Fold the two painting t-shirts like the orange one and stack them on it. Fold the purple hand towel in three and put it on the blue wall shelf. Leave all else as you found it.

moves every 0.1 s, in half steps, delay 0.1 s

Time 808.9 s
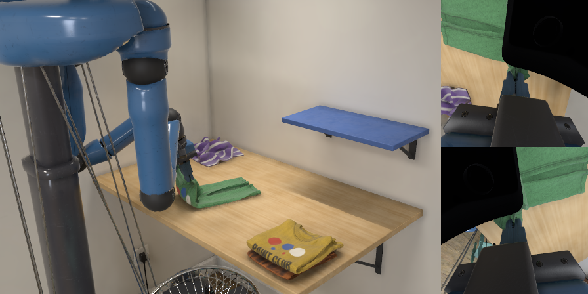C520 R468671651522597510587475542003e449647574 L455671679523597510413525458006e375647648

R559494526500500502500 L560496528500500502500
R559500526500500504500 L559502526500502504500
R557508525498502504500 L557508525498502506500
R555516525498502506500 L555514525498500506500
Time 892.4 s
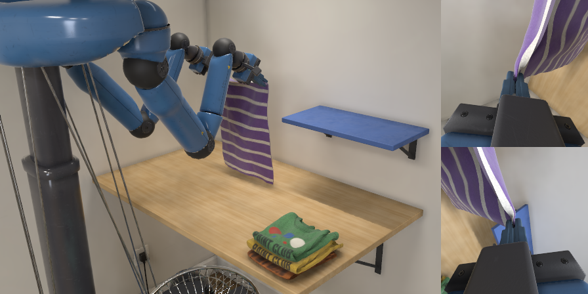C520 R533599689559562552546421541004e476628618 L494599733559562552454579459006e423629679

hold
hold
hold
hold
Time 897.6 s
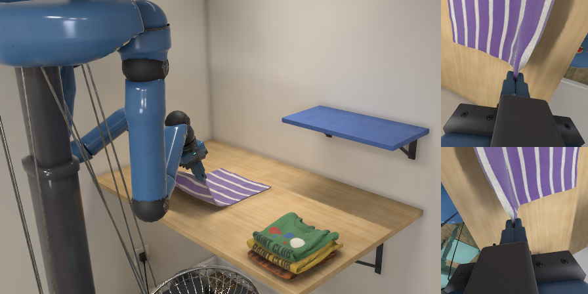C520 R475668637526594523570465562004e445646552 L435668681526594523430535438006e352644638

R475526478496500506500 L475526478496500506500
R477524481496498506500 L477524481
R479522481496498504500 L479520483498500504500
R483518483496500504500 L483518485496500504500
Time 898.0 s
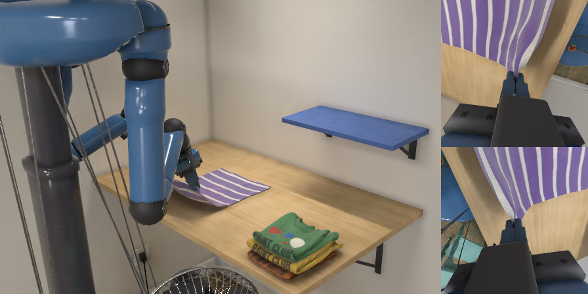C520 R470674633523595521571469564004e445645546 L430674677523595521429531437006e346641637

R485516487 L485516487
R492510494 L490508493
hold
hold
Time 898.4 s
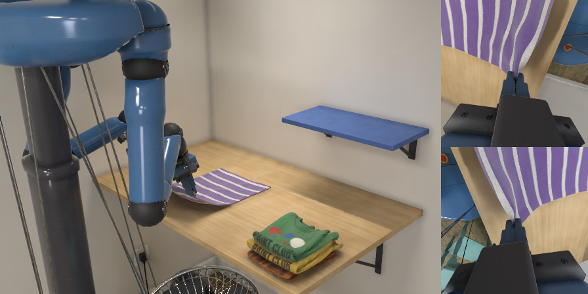C520 R468676631522596520571471564004e445644544 L428676675522596520428529437006e343640636

hold
R489502489498500504500 L492502492498502504500
R477504481496502506500 L483504483496502506500
R473504478496502506500 L477504481496502506500
R477504481496502506500 L479504483496502506500
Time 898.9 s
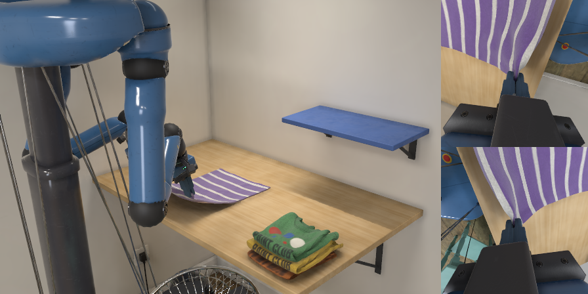C520 R465677628520596518573473563004e446644541 L426677673520597517427526437006e341639636

R491500491 L492500494
R506494504 L506496504
R515492513498500502500 L515492511
R517492515 L517492515
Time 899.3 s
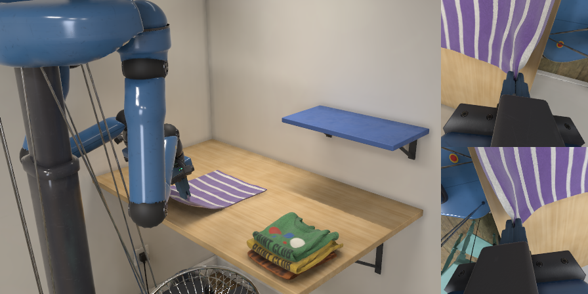C520 R464676627518597516573476564004e445644543 L425676672518597516426524437006e343640636

R519492517 L519492517
R521492517 L519492517500498500500
R523494519 L523494519
R523498521 L525498522498500502500
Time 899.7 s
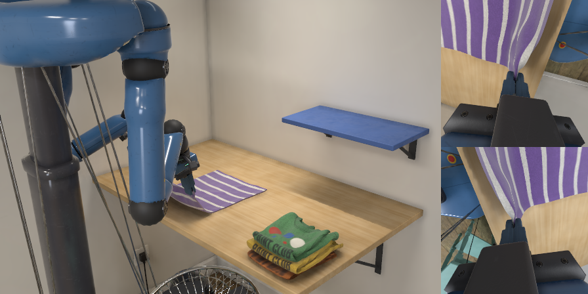C520 R467675631518597516573476564004e445645547 L429675675518597516427524436006e348642637

R525500524498498502500 L525502522498500504500
R527502524496498504500 L527502524498498504500
R529504524496500506500 L526504526496498504500
R528504526496500506500 L528504526496500504500
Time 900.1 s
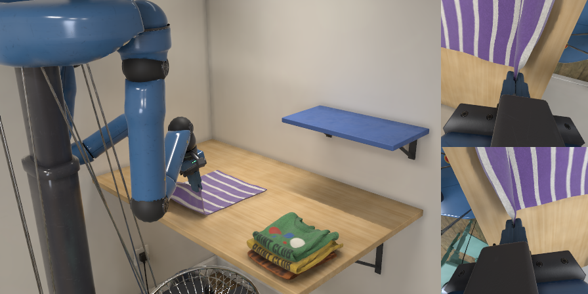C520 R474675636516598514573479565004e445647558 L435675681515598514427521435006e360646641

R528504526496500506500 L529506524496500506500
R529506524494500506500 L529508524494500508500
R529510524492500508500 L529510524491500509500
R528514526491498509500 L527514524491500509500
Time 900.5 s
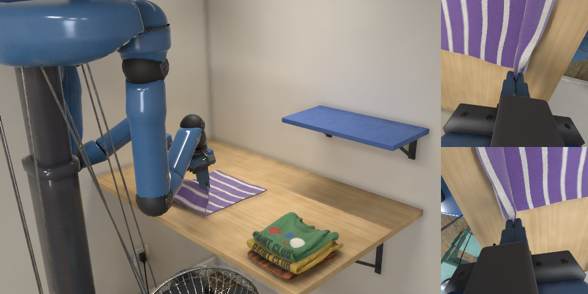C520 R480676642511599510574485566004e448648568 L441677687511599509426514435006e371648646

R527518524491500511500 L527516524491500509500
R525518522491500509500 L525518522491500509500
R525518522491500509500 L523518519491500509500
R523520519489500509500 L521520519491500509500
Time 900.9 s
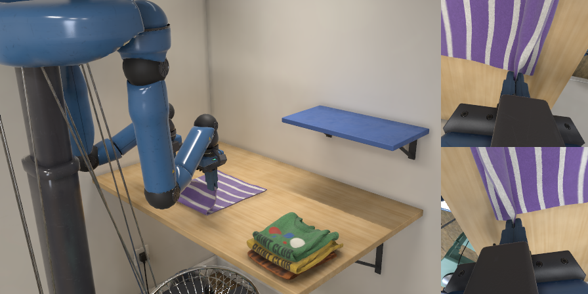C520 R486681647503600503574495567004e453647578 L447681692503600503425504434006e381648652

R521520517489500509500 L521520517491500509500
R519518517491500509500 L519518515491500509500
R517518515493500510500 L517518515493500510500
R515518513493500510500 L515518513493500510500
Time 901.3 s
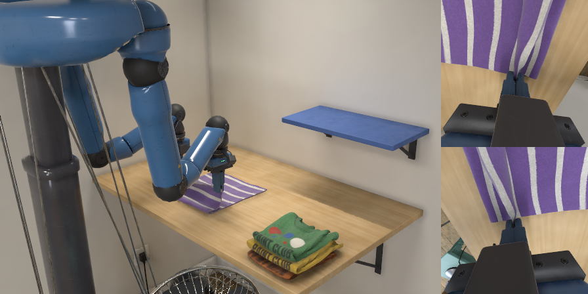C520 R490685651496600496574506567004e457646586 L451685696496600496425494434006e389646657

R513518513493500510500 L513516511494500508500
R511518511492500508500 L511516511494500508500
R509516509494500508500 L509516511494500508500
R509512509496500506500 L509514509496500506500
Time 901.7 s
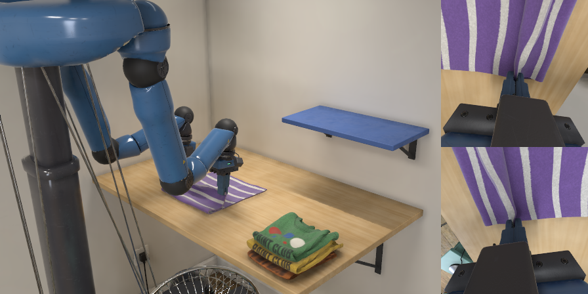C520 R493689654489599490574514566004e461644591 L454689698489599491426485435006e395645661

R508512506496500506500 L508512506496500504500
R506510504496500504500 L506510504496500504500
hold
R500500502
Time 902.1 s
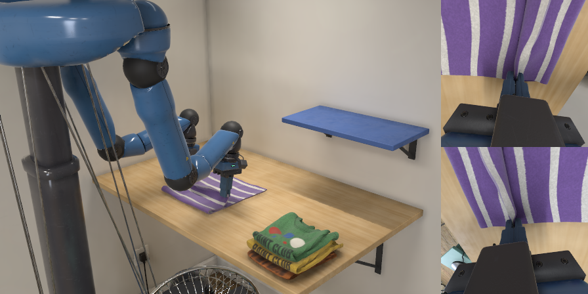C520 R495692655486598487573519565004e463643594 L456692700486598487426481435006e398644663

R500500500500500502500
hold
hold
hold
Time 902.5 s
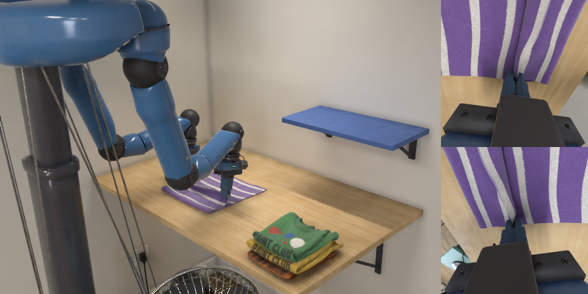C520 R495692655485598487573519565004e463643594 L456692699486598487426481435006e398644663

R502506502500500498500 L504508502
R504514504502500496500 L506514504502500498500
R506516506504500496500 L506516506504500494500
R508514506504500494500 L506516506506500492500
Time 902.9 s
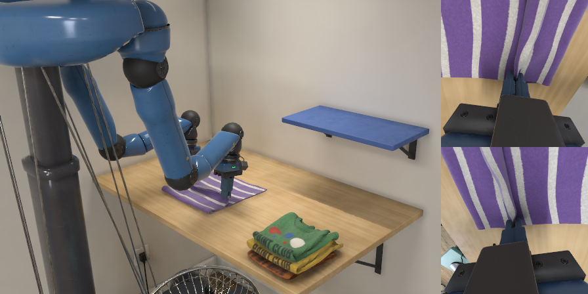C520 R496694656487599489573517566004e463643594 L457694700487598489426483435006e398644663

R506510504506500492500 L504510504506500492500
R502506502506500492510 L504504502506500492506
R502504502506500494508 L504502502506500492500
R504502504506500494516 L504502504506500494514
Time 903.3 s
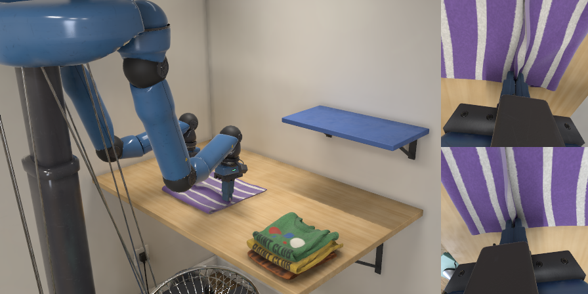C520 R497696657492599493574510566004e462644591 L458696701492599493425490434006e395645661

R508500504506500492500 L506502504506500494500
R508500504506500492518 L508500504506500492506
R506500504506500492500 L506500504506500492500
R504500504504500494500 L504500504504500494500
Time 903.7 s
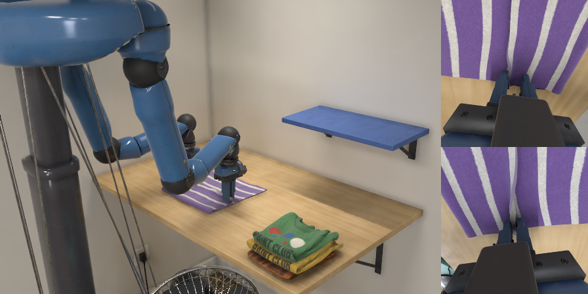C520 R498696658497600497574504567015e461644590 L459696702497600498425496434026e394645660

R502498504502500496500 L504498502502500496500
R502500502 L502498502
R506502504 L506502504
R511502509 L511502509
